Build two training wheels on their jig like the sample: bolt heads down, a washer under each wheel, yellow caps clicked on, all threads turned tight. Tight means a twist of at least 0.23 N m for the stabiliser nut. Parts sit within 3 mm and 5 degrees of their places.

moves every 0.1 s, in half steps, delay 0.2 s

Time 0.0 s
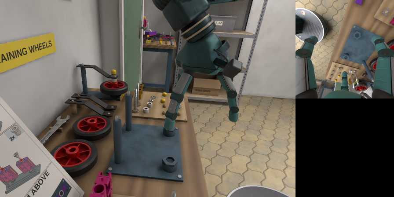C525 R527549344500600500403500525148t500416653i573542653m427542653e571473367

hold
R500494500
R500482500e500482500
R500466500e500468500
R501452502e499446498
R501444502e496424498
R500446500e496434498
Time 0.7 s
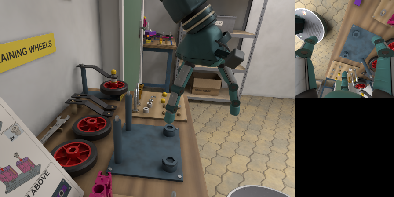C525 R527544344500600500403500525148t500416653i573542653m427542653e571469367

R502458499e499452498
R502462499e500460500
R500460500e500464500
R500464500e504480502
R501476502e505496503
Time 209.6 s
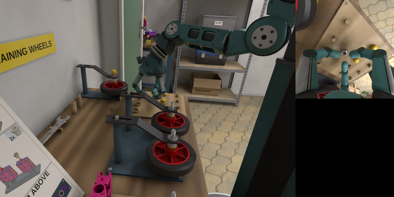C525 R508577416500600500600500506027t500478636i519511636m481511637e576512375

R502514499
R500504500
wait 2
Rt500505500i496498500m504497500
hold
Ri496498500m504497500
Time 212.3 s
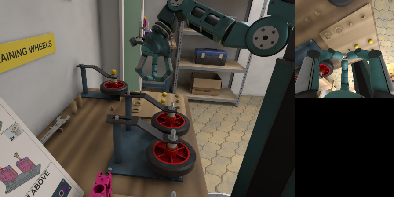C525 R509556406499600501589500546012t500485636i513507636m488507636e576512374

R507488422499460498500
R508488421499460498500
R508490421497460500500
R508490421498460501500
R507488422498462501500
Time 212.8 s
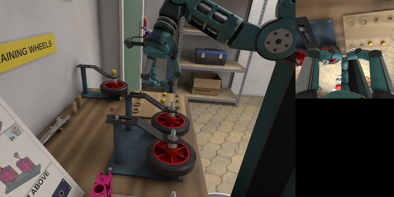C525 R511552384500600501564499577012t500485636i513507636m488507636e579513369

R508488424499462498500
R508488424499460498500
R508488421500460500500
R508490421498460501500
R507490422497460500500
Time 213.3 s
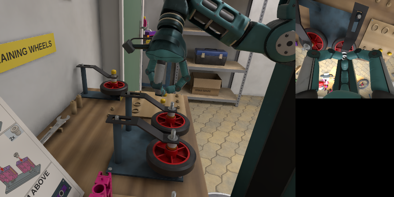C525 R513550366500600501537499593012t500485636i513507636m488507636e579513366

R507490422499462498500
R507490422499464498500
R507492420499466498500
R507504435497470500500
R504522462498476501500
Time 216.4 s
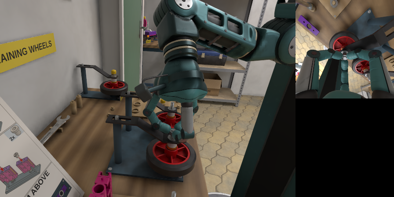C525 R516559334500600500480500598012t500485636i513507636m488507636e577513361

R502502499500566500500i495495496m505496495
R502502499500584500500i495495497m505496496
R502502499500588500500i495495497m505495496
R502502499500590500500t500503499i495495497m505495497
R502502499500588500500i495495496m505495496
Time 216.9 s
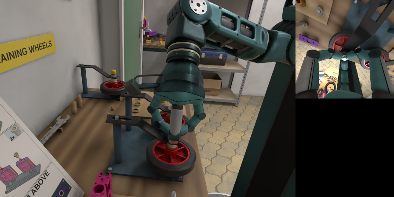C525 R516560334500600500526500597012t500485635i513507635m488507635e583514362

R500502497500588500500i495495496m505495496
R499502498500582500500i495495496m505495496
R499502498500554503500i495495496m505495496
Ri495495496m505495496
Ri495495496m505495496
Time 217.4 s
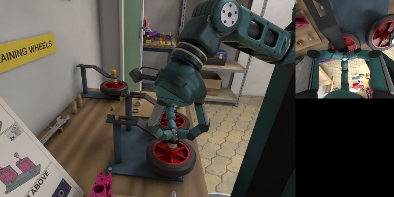C525 R516560334501600500585500553012t500485636i513507635m488507636e592514364

Ri495495496m505495496
Ri496496497m504496497
Rt500501499i499499499m501499499
Rt500499500i501500500m499500500
Rt500498500i501501500
Rt500498500i502501500m498501500
R500500500t500497500i502501500m498501500
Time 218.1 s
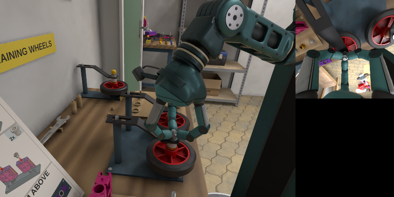C525 R516560334499600500587501550013t500485635i513507635m488507636e593514364

Rt500494500i505503500m494504500
Rt500492500i508505500m491505500
Rt500493501i507504501
Rm495503501
hold
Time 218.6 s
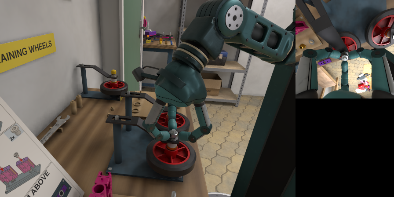C525 R516560334500600500587500550023t500479636i517510636m483510636e593514364

hold
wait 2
R500496500
R500478500500498500500
R501460504
R502460527500506500500
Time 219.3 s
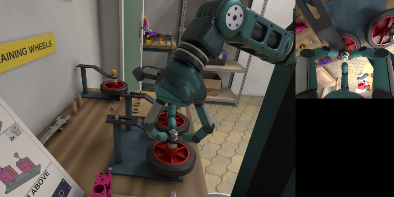C525 R516560334500600500587500550036t500473637i523513636m477513637e593514364

R506470556500516497500
R510484584500524497500
R512494601500526500500
R513500611501526502500
R513502611503526500500
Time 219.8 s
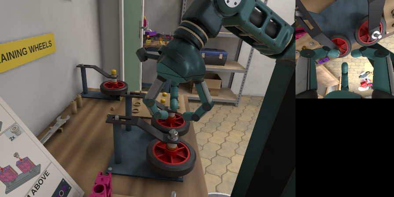C525 R517552344500600500591500542036t500473637i523513636m477513637e595514364

R513504611502526499500
R511504610502524499500
R511506610502524499500
R510510608503526500500
R510528603503526500500
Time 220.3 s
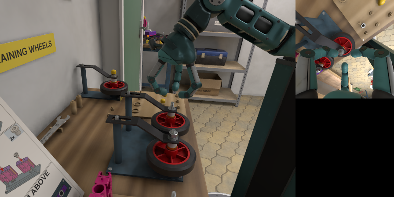C525 R521552373500600499598500520036t500473637i523513636m477513637e599513361

R510550587502526499500
R505572554502524499500
R501584523503522500500
R501580504503516500500
R500562500501510502500
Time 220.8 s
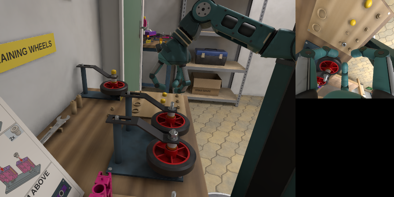C525 R523560395500600499600500499036t500473637i523513636m477513637e595514360

R500534500
hold
hold
hold
R500500497
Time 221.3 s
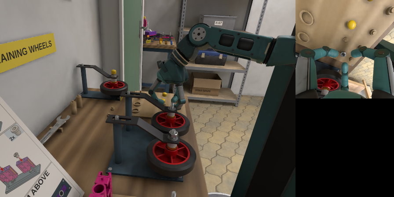C525 R523575397500600500599500488036t500473637i523513636m477513637e596514360

hold
hold
hold
R500502500500484500500t500499500i502501500m499501500
R500502497500468500500
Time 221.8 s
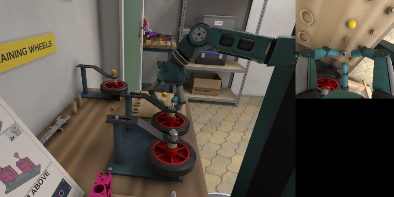C525 R523575396500600500599500489036t500473637i523513636m477513637e596514360

R499502496500462500500
R499502493500460500500
R499502493500460500500
R500504494500460500500
R499504496500462500500
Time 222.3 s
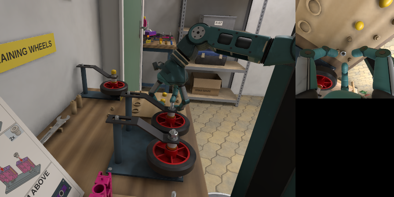C525 R523575396500600500599500514039t500472637i524514636m476514637e595514360

R500504494500462500500
R499508490499466498500
R499516487499472498500
R501524489
R500528494500494500500
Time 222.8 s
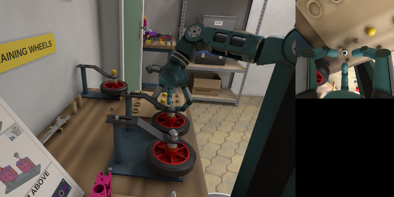C525 R523577394500600500589500546039t500472637i524514636m476514637e591514363

R502520499
hold
R501502502
hold
Rt500503500i498499500m502499501
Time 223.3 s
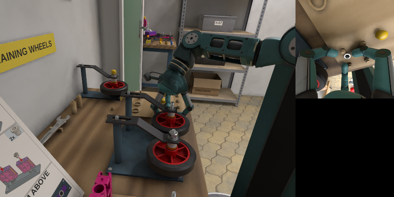C525 R523581392500600500585500553039t500472637i524514636m476514636e591514363

Rt500506500i496497500m504498501
Rm504498500
Rt500504500i496497500m505497500
Rt500503500i496497500m505497500
Rt500503500i496497500
Rt500503500i496497500m505497500
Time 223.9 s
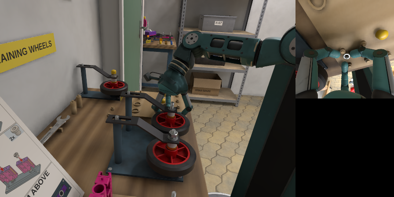C525 R523581392500600500585500552028t500479637i520511637m481511637e591514363

Rt500503500i496497500m505497500
Rt500504500i496497500m505497500
Rt500504500i495497500m505497500
Rt500505500i495497500m505497500
Rt500501498i498499498m502499498
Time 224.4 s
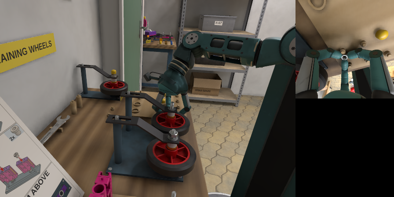C525 R523581392500600500585500552016t500482637i514508637m487508637e591514363

Rt500502497i496498496m504498496
Rt500504496i493496494m507496494
hold
hold
R498486501
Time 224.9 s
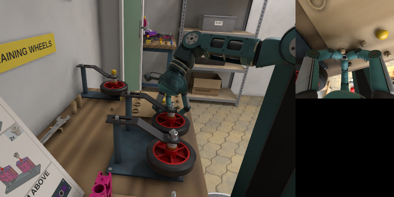C525 R523582392500600500585500553012t500484636i512507636m488507636e591514363

R498470501
R500452500500494500500i495497497m505497497
R500440497500484500500t500503498i496498497m504498497
R499434487500474500500
R496436474500466500500i496497497
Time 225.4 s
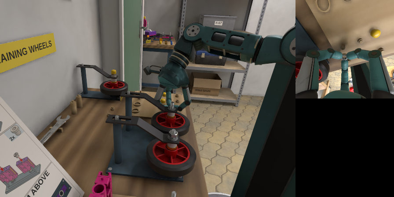C525 R523574392500600500583500555012t500484636i512507636m488507636e591514363

R495442461499462498500t500504498i495497497m505497497
R493448453499460498500i494496496m506496496
R492454448499462498500
R492456446500462500500
R494456444500462500500
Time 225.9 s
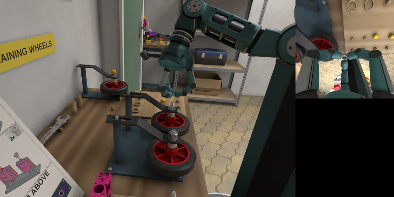C525 R522559384500600501562499578012t500484636i513507636m488507636e589514364

R494458444497462500500i495496497m505497497
R491462444497470500500i494496496m506496496
R492470448499476498500i494496496m506496496
R497494466499480498500t500503498i495497497m505497497
R498518486499482498500i496497498m504497498
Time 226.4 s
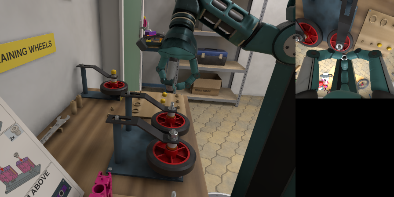C525 R520548369500600501535500594012t500484636i512507636m488507636e585514365

R500520497498488501500m504497498
R500508500498496501500i496497497m504497497
Rt500502499i496497497m504497497
hold
hold
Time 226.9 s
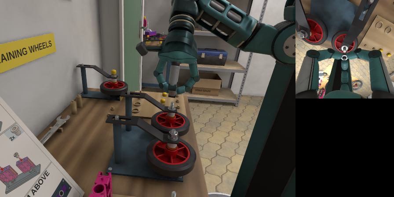C525 R520550366500600500525500597013t500484636i513507636m488507636e584514365

hold
hold
R501510502
R501518502
R501524502
R500524500
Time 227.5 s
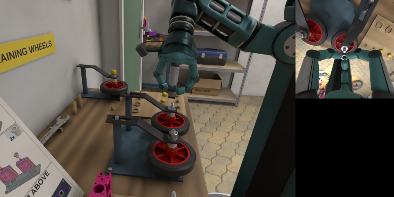C525 R520551366500600500525500597013t500484636i513507636m488507636e584514365

R500520500
R500514500
R500510500
R500510500
hold
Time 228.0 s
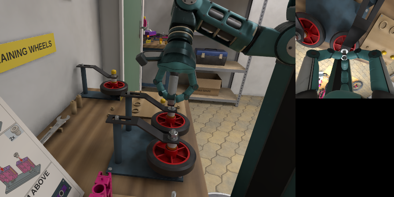C525 R520556366500600500525500597013t500484636i513507636m488507636e586514365

hold
hold
R500506500
R500512500
R500512500
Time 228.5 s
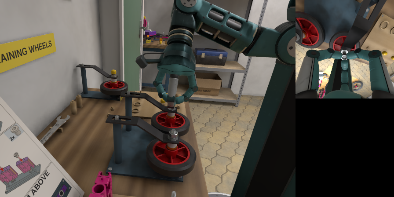C525 R520558366500600500525500597013t500484636i513507636m488507636e586514365

R500508500500506500500i496496497m503497497
R500506500500544500500i496496497m503497497
R500502500502586499500i496496497m503497497
R502500499500610500500t500503498i496496497m504496497
R502500499501614502500i496496496m505496497
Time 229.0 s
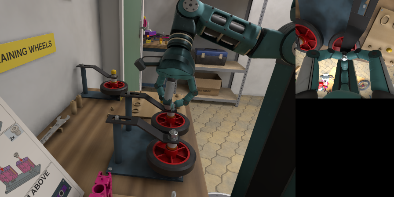C525 R520560366500600500544500590013t500484636i512507636m488507636e588514364

R502500499501612502500t500504498i495495496m505495497
R499500498501604502500i495495496m506495496
R497500497500568503500i495495496m505495496
R499500498500528503500i495495496m505495496
Rt500503498i496496497m504496497
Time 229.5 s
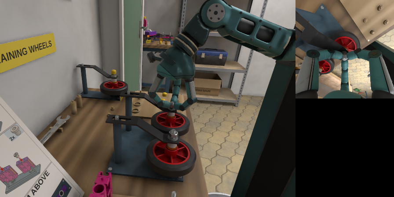C525 R520560366500600500599500516012t500484636i512507636m488507636e601513362

Ri497497498m503497498
R500500500500500500500t500502499i497497498m503497498
Rt500501499i499499499m501499499
Rt500499500i500500499m499500500
Rt500499500i501500500
Rt500498500i501501500m499501500
Rt500497500i502501500m498501500
Rt500494500i505503500m494503500
Rt500494500m494504500
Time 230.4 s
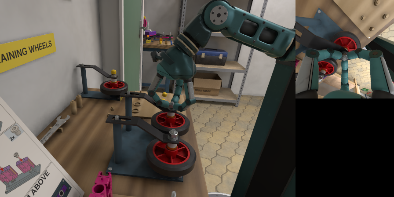C525 R520560366499600500600501510015t500482636i514508636m487508636e602513362

Rt500494500
Rm498501500
Rt500497501
hold
Rt500499501
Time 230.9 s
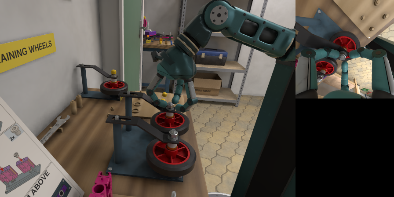C525 R520560366499600500599501510028t500476636i519511636m481511636e603513362

R500492500500498497500t500500501
R500484500500494497500
R497480500500484500500t500502500
R498482501500472500500t500503500
R500484500500466500500
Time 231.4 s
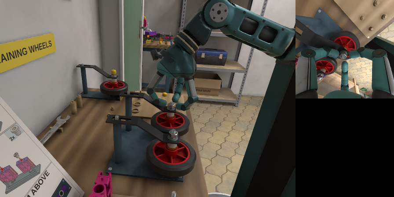C525 R520558366500600500599500512029t500475637i519511636m481511636e602513362

R500486500500466500500
R500486500500466500500
R500484500500466500500
R500484500500466500500
R500486500500468500500
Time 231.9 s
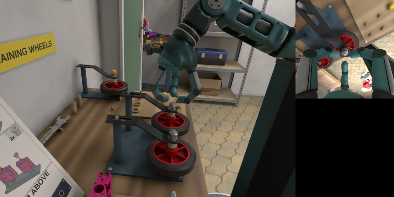C525 R520554366500600500592500539027t500478637i519511636m481511636e599513362

R500490500499478498500
hold
hold
hold
Rt500498501i502501502m498501502
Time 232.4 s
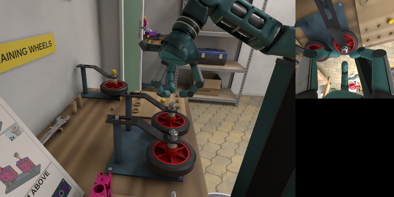C525 R520551366500600500581500558027t500478637i519511636m481511636e595514362

Rt500487510i512507511m488507511
Rt500468517i531518518m469518518
Rt500450515i543525515m457525515
Rt500457507i539523506m461522506
Rt500469498i527516498m474515498
Rt500486497
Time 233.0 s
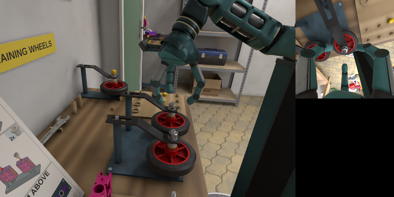C525 R520551366500600500581500558071t500456651i538522651m461522652e595514362

Rm494503498
hold
hold
Rt500502500i498499500m501499500
R500502500500498500500t500511500i493496500m506497500
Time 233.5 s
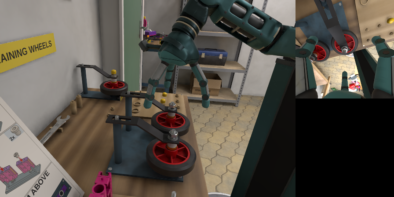C525 R520551366500600500581500558148t500416652i573542652m427542652e595514362

Rt500513500i489494500m510494500
R500500500500498500500t500511500i489494500m510494500
R500500500500498500500t500507500i490494500m510494500
R500500500500496500500t500505500i489494500m510494500
Rt500504500i489494500m510494500
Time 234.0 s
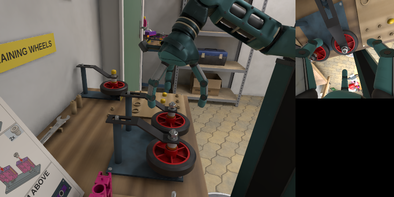C525 R520551366500600500581500559125t500430653i561535652m438536653e595514362

R501500502500496500500t500505500i489494500m510494500
R501500502500496500500t500507500i489494500m510494500
R500500500500496500500t500508500i489494500m510494500
R499500498500494500500t500509500i490494500m510494500
R500500500500492500500t500509500i490494500m510494500
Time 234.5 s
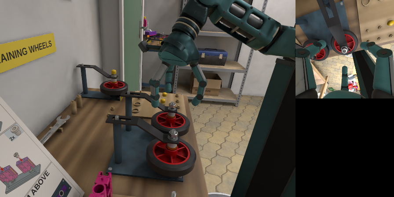C525 R520551366500600500579500562095t500439653i545526652m453527653e595514362

R500500500500492500500t500509500i490494500m510494500
R500502500500490500500t500509500i490494500m511494500
R500502500500482500500t500512500i490494500m511494500
R500500500500472500500t500512500i490494500m511494500
R500500500500460500500t500512500i490494500m511494500
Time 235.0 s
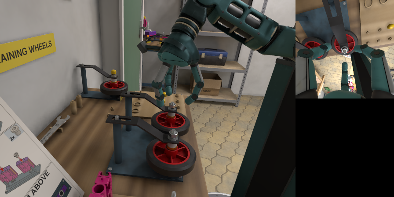C525 R520552366500600500573500568063t500453653i530518652m468518653e594514362

R500500500500452500500t500513500i489494500m511494500
R498500501500446500500t500513500i489494500m511493500
R498500501500442500500t500513500i495497500m505497500
R500500500500444500500t500513500i496497500m505497500
R500500500499452498500t500505498i494497497m507496497
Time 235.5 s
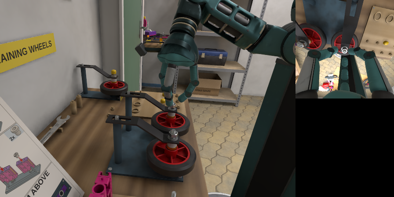C525 R520552366499600500540500591026t500473653i516509653m484509653e588514364

R500500500500470497500t500516492i477487486m524486486
Rt500504500i499500500m501500500
Rt500510496i490494494m510494493
Rt500493504i506504503m494504503
Rt500499501i501500500m499500500
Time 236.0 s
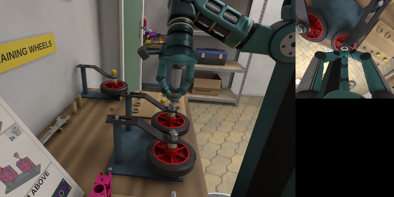C525 R520552366500600500513500599002t500488650i507504650m493504650e582514366

Rt500496503i506503503m494503503
hold
hold
hold
R502510499
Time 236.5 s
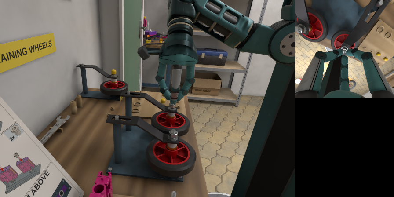C525 R520552366500600500513500599011t500485652i511507652m489507652e582514366

R502520499500508500500
R500520500500550500500
R500514500501594502500
R502508499501618502500
R502504499501624502500t500501500
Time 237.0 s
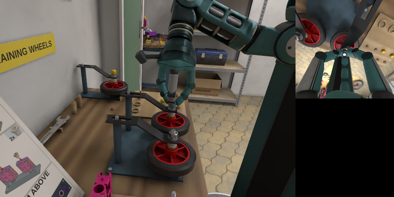C525 R520555366501600500536499593012t500485652i512507652m488507652e585514365

R500500500500620503500
R500500500500610503500t500502500
R499494498500540503500
R499488498500456500500t500503500
R498488501500400500500t500503499
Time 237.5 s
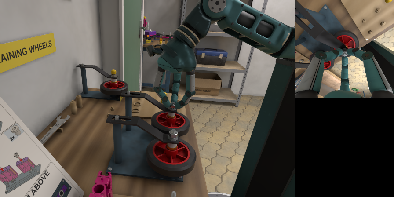C525 R520555366500600500598500520015t500484653i514508653m487508653e600513362

R498492501500380500500
R498502501500376500500t500499500
R498510501500376500500
R499512498497436500500
R500508500499532498500
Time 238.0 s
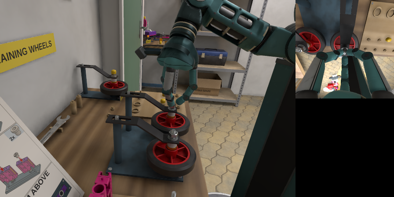C525 R520554366500600501543499590012t500486653i513507652m487507652e590514363

R501506502502600499500
R503504500500624500500
R502502499500626500500t500501499
R502502499501620502500
R497496500500576503500t500502499
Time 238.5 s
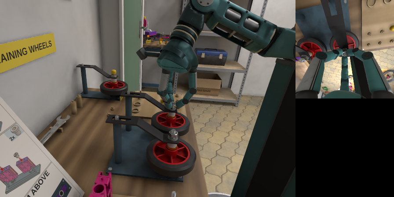C525 R520555366501600500580499561014t500484653i513508653m487508653e594514362

R497490500500490503500m502499500
R498486501501420502500t500503499
R498490501501386502500
R497498500500378500500t500501500m500500499
R497508500500376500500t500499500m499500500
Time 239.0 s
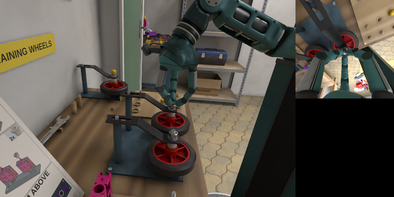C525 R520554366500600501583499556012t500486652i513507653m488507653e598514362

R498512501497404500500
R498510501497494500500
R500508500500578500500
R504506499502620499500
R504504499502626499500t500501500
